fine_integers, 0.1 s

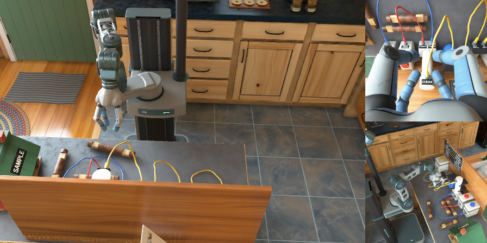R 480 -107 333, 38 -4 -92, 69 68 26, 42, tips 0 -31 157, 30 0 157, 0 31 157, -30 0 157. Base. Camera 1458 169 1401, -68 0 -73, -1 100 1
48024,-10663,33338,11147,25254,1731,4229,0,-3061,15749,3041,0,15730,0,3068,15725,-3034,0,15745,0,0,0

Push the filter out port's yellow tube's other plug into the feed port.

done
